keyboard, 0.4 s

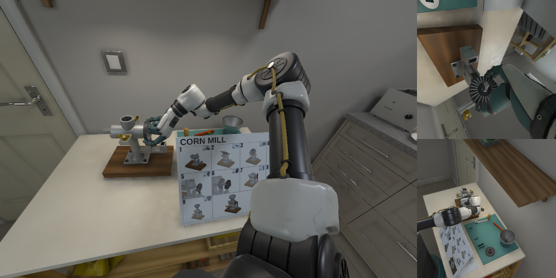R -209 361 485, -93 33 15, 8 59 -80, 72, tips 15 4 124, 25 91 125, 7 92 125, -10 43 56, -22 42 50. Base. Head -52 34. Camera 549, 5 62 78, 100 -8 0

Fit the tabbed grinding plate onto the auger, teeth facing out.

> a1 f1 x3 thumb 0 -38 6 index 3 23 1 middle 0 21 3
